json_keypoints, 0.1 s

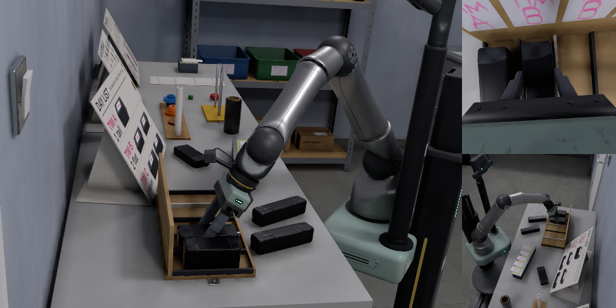R 250 600 853, 38 32 -87, 64 -76 0, 53. Base. Camera -316 1559 1472, 44 -82 -37, -86 -50 8
{"arm": {"points": [204.4, 561.8, 957.5, 226.1, 628.2, 853.4, 273.1, 572.3, 853.1]}, "base": [0.0, 0.0, 0.000]}

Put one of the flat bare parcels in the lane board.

{"arm": {"points": [204.9, 561.6, 946.9, 229.8, 624.1, 842.7, 270.4, 575.9, 842.6]}}
